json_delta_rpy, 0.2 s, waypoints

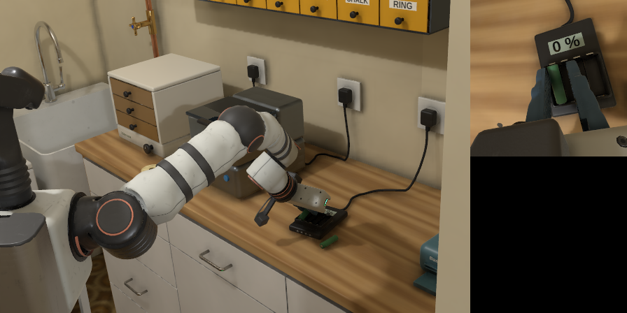R 527 -461 46, 55 -37 -75, -55 -83 0, 24. Camera -808 -490 809, 90 12 -42, 9 -99 -9

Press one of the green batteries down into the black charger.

{"arm": {"position": {"x": 0.1, "y": -0.1, "z": -0.1}, "rotation": {"roll": 0.4, "pitch": 0.3, "yaw": -0.1}}}
